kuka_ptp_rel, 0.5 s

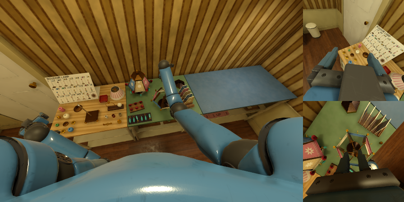R joints -9 41 67 -16 -98 -141, 692 -174 331, 19 -24 -95, -55 -83 10, 28. L joints 58 0 128 0 -65 1, 349 648 436, 47 76 -46, 85 -52 1, 94. Torso joints 831. Base. Camera 100 -4 983, 54 -3 -84, -6 -100 0

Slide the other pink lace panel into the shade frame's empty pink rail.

R: PTP_REL {A1 0.26, A2 0.21, A3 -0.63, A4 0.19, A5 0.40, A6 -0.11}
L: PTP_REL {A1 -0.53, A2 -0.10, A3 0.23, A4 -0.58, A5 -0.08, A6 0.36}
SET_base({forward 29.0, left -37.8, turn_left -1.12})
